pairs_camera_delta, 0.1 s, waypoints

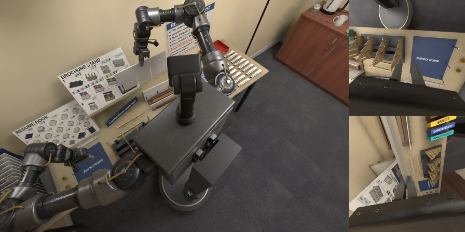R -207 -326 1008, -19 59 79, 55 73 -41, 5. L -481 244 917, 25 34 91, -85 52 4, 22. Base. Camera 1184, -3 -49 -87

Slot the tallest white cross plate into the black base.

R: position x=-22 y=+56 z=-15 rotation rx=-0.1 ry=+0.9 rz=+1.7 grip=-5 | L: position x=+0 y=+0 z=-1 | base forward=+0 left=+0 turn_left=+0.0
